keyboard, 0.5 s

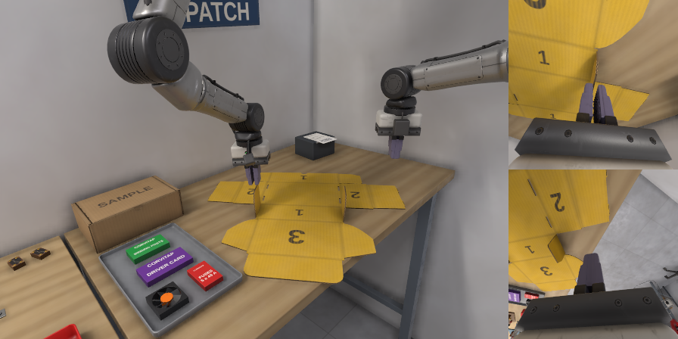R 338 298 760, -1 100 0, 98 1 -19, 0. L -23 366 796, 6 100 -1, -98 6 19, 7. Base. Camera 1321, -3 39 92, 100 6 0

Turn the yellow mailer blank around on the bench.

R> w1 L> d3 f48 s1 z23
